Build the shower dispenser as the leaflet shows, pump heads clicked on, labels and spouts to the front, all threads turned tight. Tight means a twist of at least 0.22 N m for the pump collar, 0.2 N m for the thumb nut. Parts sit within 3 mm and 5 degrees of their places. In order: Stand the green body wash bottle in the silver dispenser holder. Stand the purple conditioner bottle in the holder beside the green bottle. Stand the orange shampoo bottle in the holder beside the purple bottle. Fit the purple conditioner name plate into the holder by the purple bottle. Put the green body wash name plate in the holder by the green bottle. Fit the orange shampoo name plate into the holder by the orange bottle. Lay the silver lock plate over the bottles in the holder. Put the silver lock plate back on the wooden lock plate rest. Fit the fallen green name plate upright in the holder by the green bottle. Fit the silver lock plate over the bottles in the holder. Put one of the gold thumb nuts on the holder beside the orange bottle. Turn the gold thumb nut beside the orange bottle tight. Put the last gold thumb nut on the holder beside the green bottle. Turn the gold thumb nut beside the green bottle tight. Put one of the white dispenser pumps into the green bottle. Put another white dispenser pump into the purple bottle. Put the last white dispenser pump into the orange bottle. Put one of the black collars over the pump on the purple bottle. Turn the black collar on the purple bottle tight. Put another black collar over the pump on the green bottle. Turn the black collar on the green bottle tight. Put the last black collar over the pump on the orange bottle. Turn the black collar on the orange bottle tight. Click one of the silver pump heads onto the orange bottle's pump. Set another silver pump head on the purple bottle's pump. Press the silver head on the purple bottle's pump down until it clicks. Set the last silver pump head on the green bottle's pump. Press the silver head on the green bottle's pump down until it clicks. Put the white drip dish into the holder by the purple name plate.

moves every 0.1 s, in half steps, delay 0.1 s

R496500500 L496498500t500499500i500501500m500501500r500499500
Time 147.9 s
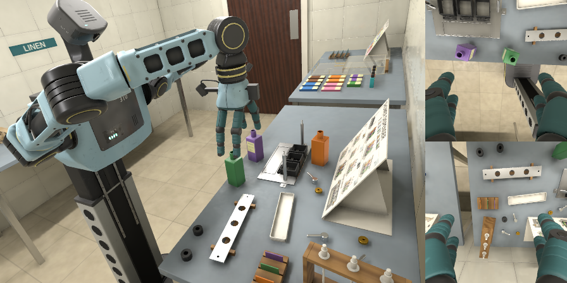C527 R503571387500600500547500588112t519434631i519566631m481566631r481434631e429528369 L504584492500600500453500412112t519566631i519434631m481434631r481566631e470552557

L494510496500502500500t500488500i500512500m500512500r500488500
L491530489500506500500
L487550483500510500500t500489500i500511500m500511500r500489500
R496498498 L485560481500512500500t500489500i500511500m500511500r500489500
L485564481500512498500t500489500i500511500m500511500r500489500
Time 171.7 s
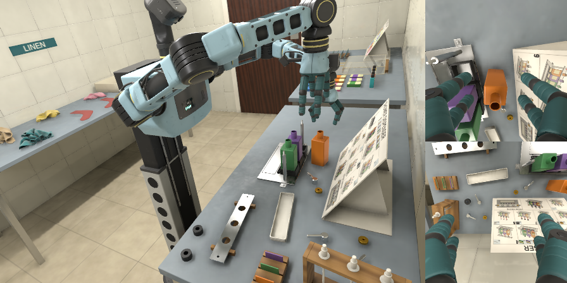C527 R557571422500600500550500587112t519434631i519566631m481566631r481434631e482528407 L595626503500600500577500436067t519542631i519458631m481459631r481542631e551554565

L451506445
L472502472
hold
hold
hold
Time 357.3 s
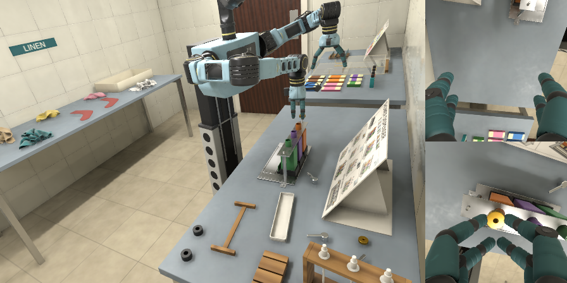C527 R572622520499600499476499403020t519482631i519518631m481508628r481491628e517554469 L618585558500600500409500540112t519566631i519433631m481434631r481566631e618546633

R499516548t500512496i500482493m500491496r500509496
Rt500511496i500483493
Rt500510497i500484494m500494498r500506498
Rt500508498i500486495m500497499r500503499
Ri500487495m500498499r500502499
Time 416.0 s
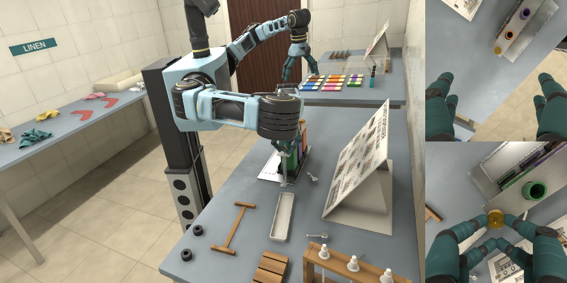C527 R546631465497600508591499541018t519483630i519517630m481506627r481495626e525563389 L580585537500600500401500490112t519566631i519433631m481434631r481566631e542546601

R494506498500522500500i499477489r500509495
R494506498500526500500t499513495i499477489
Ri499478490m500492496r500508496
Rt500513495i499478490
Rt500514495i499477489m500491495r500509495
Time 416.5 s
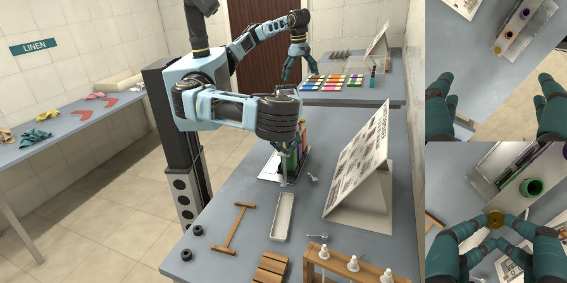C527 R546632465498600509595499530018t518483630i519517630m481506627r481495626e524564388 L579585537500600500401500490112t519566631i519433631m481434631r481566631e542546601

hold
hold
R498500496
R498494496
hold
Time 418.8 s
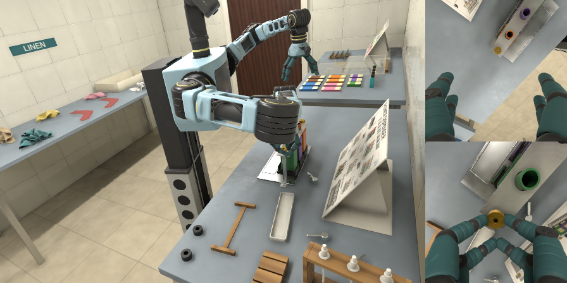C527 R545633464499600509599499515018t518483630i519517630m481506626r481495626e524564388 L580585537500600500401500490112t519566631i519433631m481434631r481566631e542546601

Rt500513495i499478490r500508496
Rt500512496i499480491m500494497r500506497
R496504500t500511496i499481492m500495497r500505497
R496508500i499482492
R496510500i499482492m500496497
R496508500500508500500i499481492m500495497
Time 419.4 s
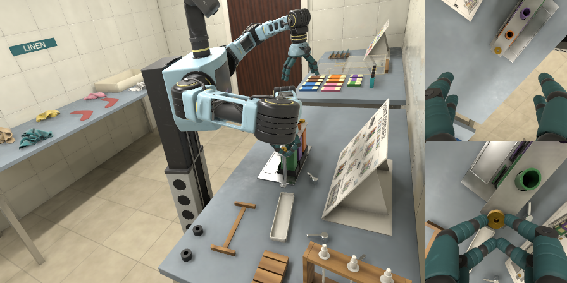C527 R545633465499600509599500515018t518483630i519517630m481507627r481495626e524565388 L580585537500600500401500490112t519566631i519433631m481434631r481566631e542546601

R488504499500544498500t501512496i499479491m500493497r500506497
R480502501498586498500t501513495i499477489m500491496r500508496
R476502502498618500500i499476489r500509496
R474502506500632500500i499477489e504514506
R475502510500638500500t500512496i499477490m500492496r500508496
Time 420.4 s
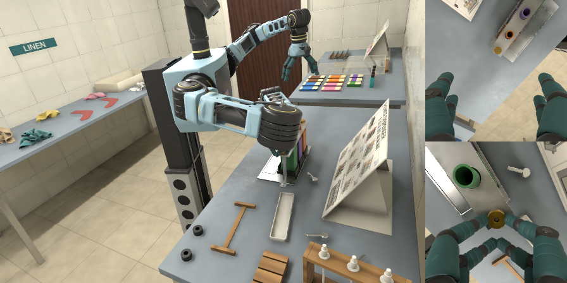C527 R540634468508600502538499407018t518484630i519518630m481507626r481495626e526570391 L580585537500600500401500490112t519566631i519433631m481434631r481566631e542547601

R498502524500642500500
R503502522500642500500t500513496i499477490m500491496r500508496
R507502520500642500500t500515494i499474488m500488494r500512494
R509502519500636500500t500512495i499479491m500490495r500510495
R507502512500600500500t500504499i500493498m500497499r500503499
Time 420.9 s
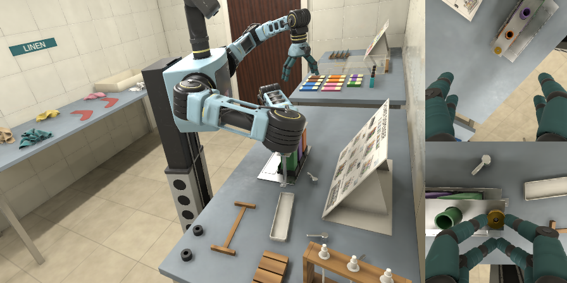C527 R540634472506600495444499417018t519483630i519517630m481506626r481495626e529577399 L580585537500600500401500490112t519566631i519433631m481434631r481566631e542547601

Rt500499500i500502500m500502500r500499500
R498502504500524500500t500497500i500504500m500504500r500496500
Rt500496500i500505500m500505500r500495500
Rt500494500i500506500m500511502r500488502
R498498498i500504501m500512504r500487504
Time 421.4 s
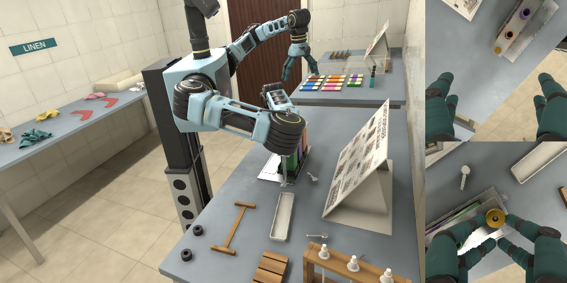C527 R542635474503600492414499449025t519479630i519520630m481510627r481492626e530580402 L580585537500600500401500490112t519566631i519433631m481434631r481566631e542547601

Rt500498501m500510504r500488504
Rm500507503
Rm500504501r500495501
Rr500496501
Rr500496501
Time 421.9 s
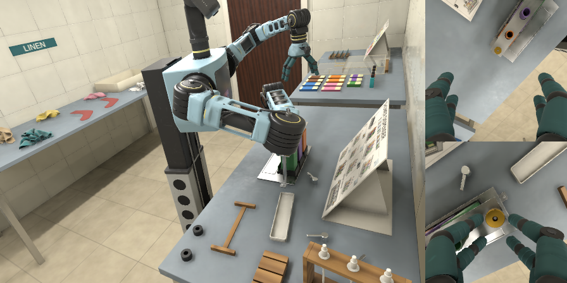C527 R542634474503600492414499449033t519475631i519524631m481523631r481477631e530580402 L580585537500600500401500490112t519566631i519433631m481434631r481566631e542547601

Rm500501500
Rr500496501
hold
R496500496504476502500
R491500489512436507500
R487500483513396511500
R485498477509372509500
R488498475506364504500r500501500
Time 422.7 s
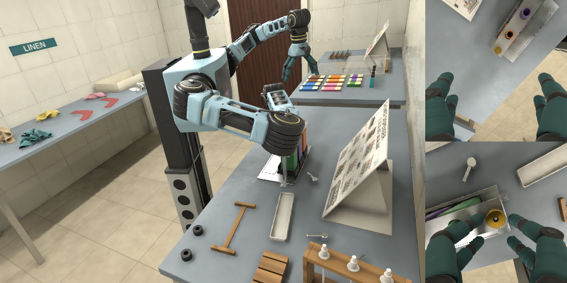C527 R541634473501600497431499427033t519475631i519524631m481524631r481474632e529579399 L580585537500600500401500490112t519566631i519433631m481434631r481566631e542547601

R492496475502360502500
R498496476502358500500r500502500
R502498476500358500500
R508498476500358500500
R509498479500358500500
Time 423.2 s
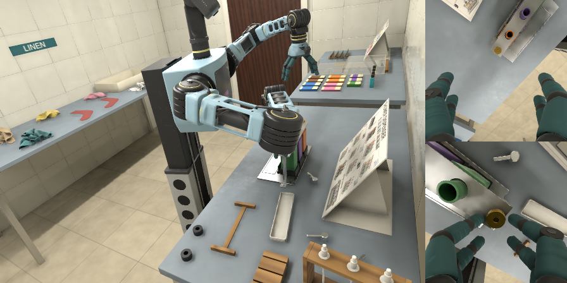C527 R540634468500600500521500402033t519476631i519524631m481524631r481475632e526574393 L580585537500600500401500490112t519566631i519433631m481434631r481566631e542547601

R513496483500358500500
R515496485500358500500
R519498489500360500500
R520498493500360500500
R520498497500358500500
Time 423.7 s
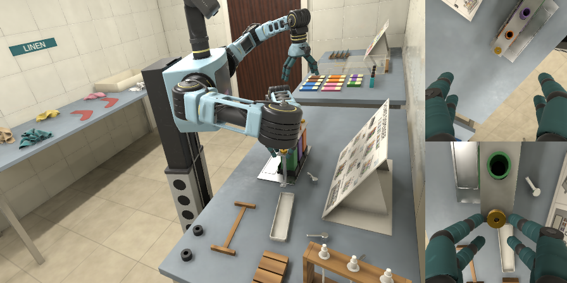C527 R543634465500600500593500464033t519476631i519524631m481524631r481475632e526569391 L580585537500600500401500490112t519566631i519433631m481434631r481566631e542547601

R520498503500358500500
R520500505500358500500t500505500i500495500m500495500r500506500
R517500509500358500500e513480515
R513500511500382500500t500506500i500495500m500495500r500506500
R508498506500424500500t500505500i500495500m500495500r500505500
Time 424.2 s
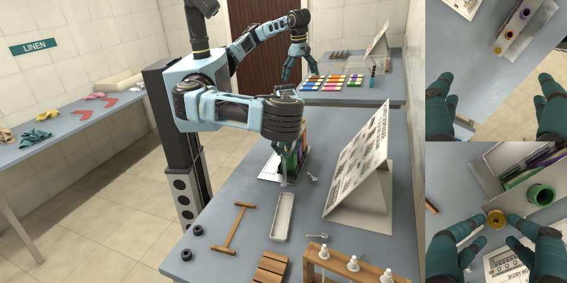C527 R547634466500600500582501558026t519479631i519521631m481521631r481479632e528566393 L580585537500600500401500490112t519566631i519433631m481434631r481566631e542547601

R498498500500486500500t500505498i500494498m500494498r500507497
R490498493500552500500t499516493i500475489m500477489r500524488
R485500489500600498500t499526486i500462477m500465478r500536477
R481498489500628498500i500463477m500471481r500529480
R477498490500638500500t500524488i500464479m500478486r500522486
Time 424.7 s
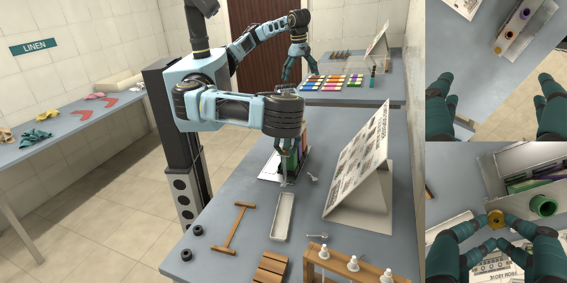C527 R547634466500600500578501563018t518483630i519517631m481506626r481496626e528565393 L580585537500600500401500490112t519566631i519433631m481434631r481566631e542547601

R476498494500640500500t501522490i500466481m500479488r500520488
R476498498500642500500i500467482m500480489r500519489
R476498502500642500500t501521491i500468482m500481489
R478498507500642500500t500520492i500469484m500482490r500517490
R479498511500642500500t500519492i500471485m500484491r500516491
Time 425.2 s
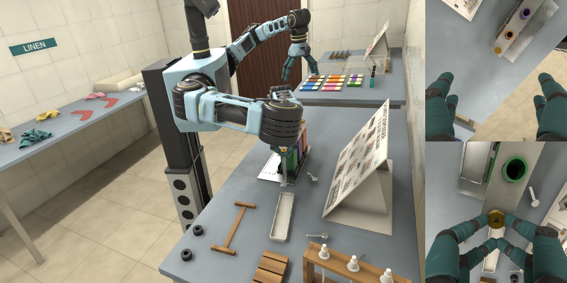C527 R543634465500600499596500471018t519484630i519517631m481506627r481496626e526568392 L580585537500600500401500490112t519566631i519433631m481434631r481566631e542547601

R481498515500642500500t500517493i500473487m500486492r500514492
R485498517500642498500t500516494i499475489m500488494r500512494
R489498519500642498500t500515494i499476489m500489494r500511494
R493498520500642498500t500514495i499477490m500490495r500510495
R497498520502642500500t500513495i499479491m500492496r500509496e505520514
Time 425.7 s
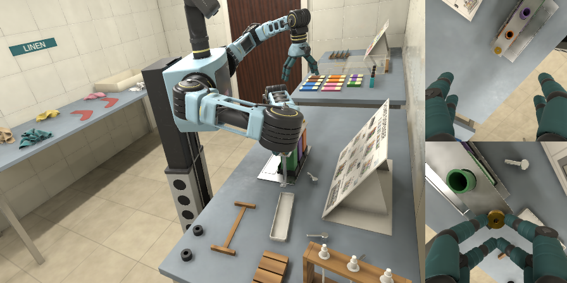C527 R540634468500600499528500404018t519483630i519518631m481506627r481495627e527573393 L580585537500600500401500490112t519566631i519433631m481434631r481566631e542547601

R501498520500642500500r500508496
R505498518500642500500t500507498i500490496m500496498r500504498
R509500517500642500500t501500500i500499500m500499500r500500499
R509500515500618498500t500498500i500502500m500502500r500498500
R505500508500576498500t500496500i500504500m500504500r500496500
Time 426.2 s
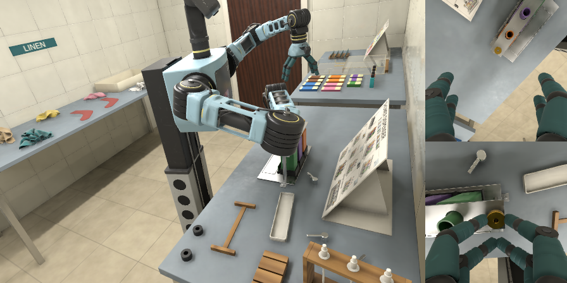C527 R541634472499600500436500424020t519482631i519518631m481507627r481494627e528578397 L580585537500600500401500490112t519566631i519433631m481434631r481566631e542547601

Rt500493500i500507500m500510502r500489502
R500498500500514500500t500494500m500512503r500487503
Rt500497500i500503500m500512503r500488503
Rr500491502
Rt500501500m500505501
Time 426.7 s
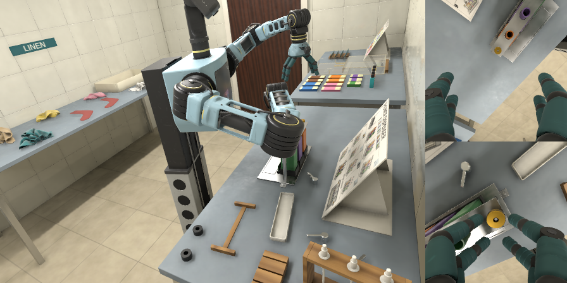C527 R542634474500600500414500449034t519475631i519525631m481519630r481482630e528580399 L580585537500600500401500490112t519566631i519433631m481434631r481566631e542547601

R496500498500492500500m500503501
R492500494500456500500
R487500489500414500500r500499500
R485498483502382498500m500501500
R485498479502366500500
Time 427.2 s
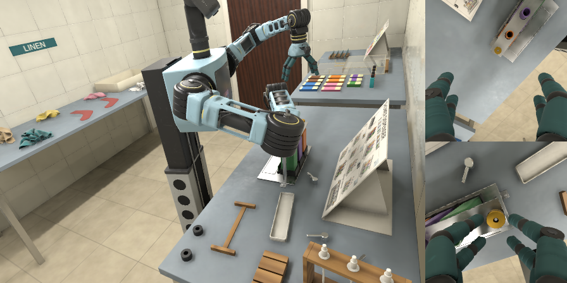C527 R541634473500600500425499434033t519476631i519525631m481524631r481477631e528579398 L580585537500600500401500490112t519566631i519433631m481434631r481566631e542547601

R489500477500360500500
R493498478500358500500
R498500476500358500500
R502498476500358500500
R505500478500358500500
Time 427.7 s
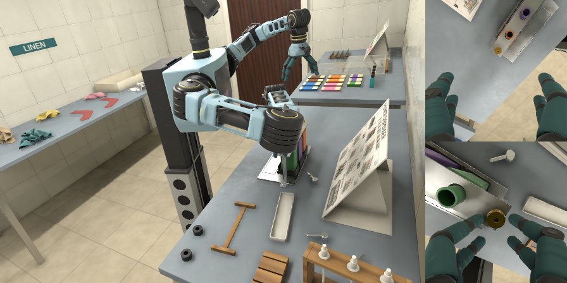C527 R540634469500600500512500401033t519476631i519525631m481524631r481476631e527574394 L580585537500600500401500490112t519566631i519433631m481434631r481566631e542547601

R509498481500358500500
R513498483500358500500
R517498487500360500500
R519500491500360500500
R520500495500358500500
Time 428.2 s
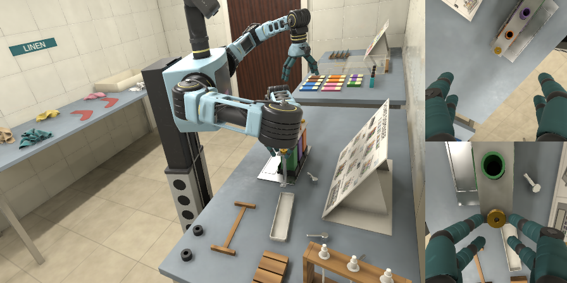C527 R542634465500600500589500455033t519476631i519525631m481524631r481476631e526569391 L580585537500600500401500490112t519566631i519433631m481434631r481566631e542547601

R520500499500358500500
R520498503500358500500t500505500i500495500m500495500r500504500
R518498507500358500500
R515498511502366500500t500505500i500495500m500495500r500504500
R511500509502402500500t500505500i500495500m500495500r500504500
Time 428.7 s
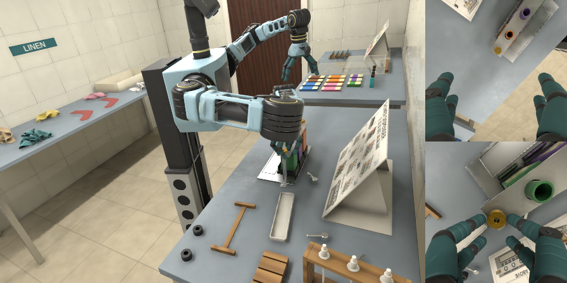C527 R547634465500600500587500550026t519479631i519522631m481521631r481479631e527566393 L580585537500600500401500490112t519566631i519433631m481434631r481566631e542547601

R504500504500452500500i500496500m500496500r500504500
R494500496500520500500t500505498i500492497m500492497r500507498
R489500489500578500500t500518492i500473487m500474487r500525488
R483500487500616500500t500527485i500460474m500463475r500537476e491506489
R479498489500634500500i500462476m500471480r500529481
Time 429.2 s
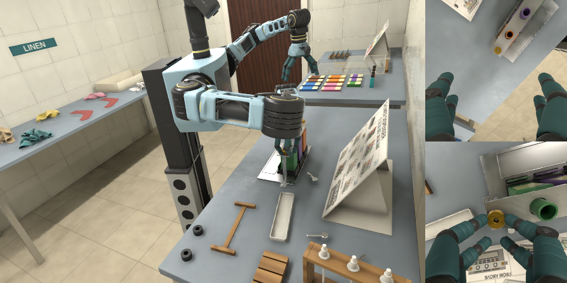C527 R548634466500600500572500569019t519483630i519518631m481509628r481490628e528565393 L580585537500600500401500490112t519566631i519433631m481434631r481566631e542547601

R476498492500640500500t500524488i500464479m500478486r500522486
R476498496500642500500t500522490i500465480m500480488r500520488
R476498500500642500500i500466481m500481488
R476498504500642500500t500521491i500467482m500482489r500519489
R477498509500642500500t500520491i500469483m500483490r500517490
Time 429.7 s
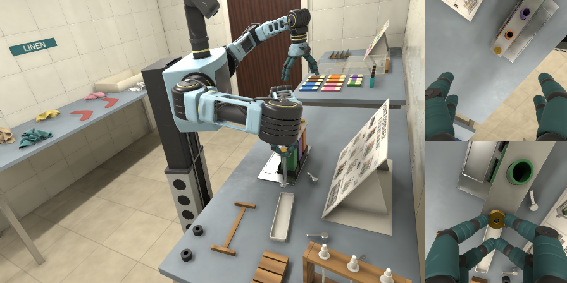C527 R544634465500600500598500481017t519484630i519517630m481504626r481494626e526568391 L580585537500600500401500490112t519566631i519433631m481434631r481566631e542547601

R479498513500642500500t500519492i500470485m500484491r500516491
R483498515500642500500t500518492i500471486m500485492r500515492
R487498517500642500500t500518493i500472487m500486493r500514493
R491498519500642500500t500517493i500473487m500487493r500513493
R495498520500642500500i500474488m500488494r500512494
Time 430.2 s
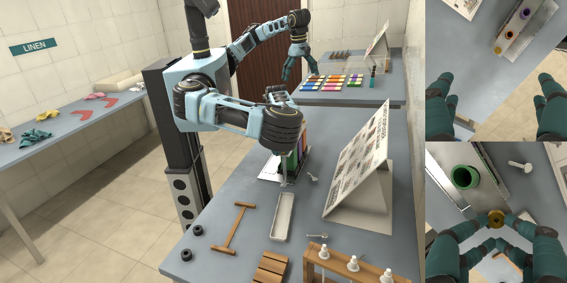C527 R540634468500600500538500407017t519484630i519517631m481504627r481494627e526572393 L580585537500600500401500490112t519566631i519433631m481434631r481566631e542547601

R499500520500642500500t500515494i500476489m500490494r500511495
R503500520500642500500t500511496i500482493m500493496r500507496
R507500518500642498500t500504499i500494498m500497499r500503499e507520518
R509498515500636498500t500499500i500501500m500501500r500499500
R507500510500598500500t500497500i500503500m500503500r500497500
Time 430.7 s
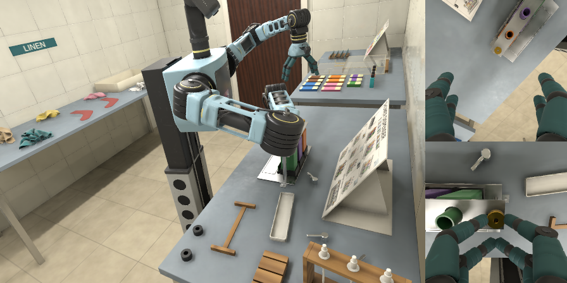C527 R541634472500600500444500417019t519483631i519517631m481505627r481493627e528578397 L580585537500600500401500490112t519566631i519433631m481434631r481566631e542547601

R504500504500556500500t500496500i500505500m500505500r500495500
Rt500493500i500507500m500513502r500489502
Ri500504500m500514503r500488503
Rt500498500m500512503r500489503
Rm500508502
